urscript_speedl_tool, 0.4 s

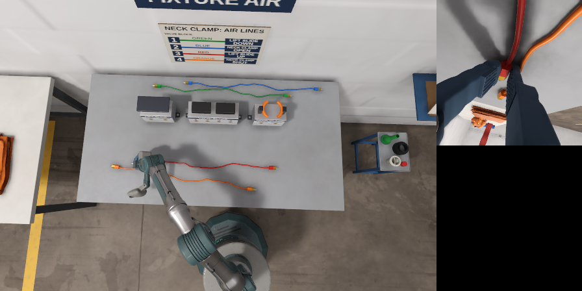R -391 1291 119, -52 85 5, -2 5 -100, 14. Base. Camera 1310, 0 99 17, 100 0 0

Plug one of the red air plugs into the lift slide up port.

speedl(in_tool([-0.015, -0.006, -0.044, 0.03, 0.01, 0.06]), a=5)
rq_move(255)
set_base([0.000, 0.000, 0.000])
